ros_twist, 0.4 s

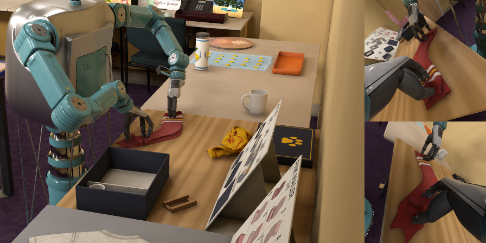R 310 16 29, 0 0 -100, 47 88 0, 64, tips 15 6 126, 21 83 129, 4 88 127. L 327 288 28, 0 0 -100, -36 93 0, 31, tips 15 -23 124, 21 -69 126, 4 -69 125. Base. Camera 1234 -1656 865, -38 85 -38, 91 41 2

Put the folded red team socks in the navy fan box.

right_twist: {linear: {x: 0.000, y: 0.000, z: 0.000}, angular: {x: 0.00, y: 0.00, z: 0.00}}
right_gripper: {position: 0.082}
right_thumb: {thumb_x: 0.000, thumb_y: 0.000, thumb_z: 0.000}
right_index: {index_x: 0.001, index_y: 0.011, index_z: -0.003}
right_middle: {middle_x: 0.002, middle_y: 0.010, middle_z: -0.003}
left_twist: {linear: {x: 0.000, y: 0.000, z: 0.000}, angular: {x: 0.00, y: 0.00, z: 0.00}}
left_gripper: {position: 0.040}
left_thumb: {thumb_x: 0.000, thumb_y: 0.000, thumb_z: 0.000}
left_index: {index_x: 0.000, index_y: 0.000, index_z: 0.000}
left_middle: {middle_x: 0.000, middle_y: -0.006, middle_z: 0.001}
cmd_vel: {linear: {x: 0.000, y: 0.000}, angular: {z: 0.000}}
